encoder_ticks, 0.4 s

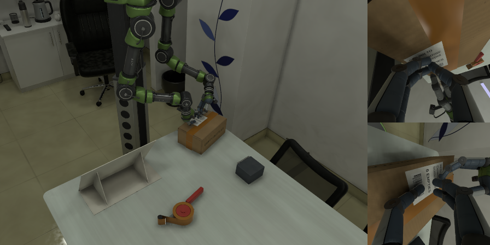R joints -24 -23 104 4 -76 -45, 322 -28 901, 27 66 -70, 26 65 72, 16, tips 0 -17 146, 12 16 147, -12 16 147. L joints -3 -13 87 70 -67 115, 343 31 898, -23 -55 -80, 63 -71 31, 0, tips 0 8 145, 12 -4 145, -12 -2 146. Torso joints 819. Base. Camera 665 -1580 2131, -20 76 -62, 96 28 2
1773,1787,3226,2094,1178,1538,16,0,-17,146,12,16,147,-12,16,147,2009,1899,3035,2844,1283,3362,0,0,8,145,12,-4,145,-12,-2,146,819,0,0,2048

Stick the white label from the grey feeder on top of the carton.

1799,1727,3423,2095,1039,1521,38,0,-30,145,12,28,147,-12,28,147,2058,1855,3241,2793,1175,3500,7,0,16,146,12,-15,147,-12,-13,147,819,0,0,2048
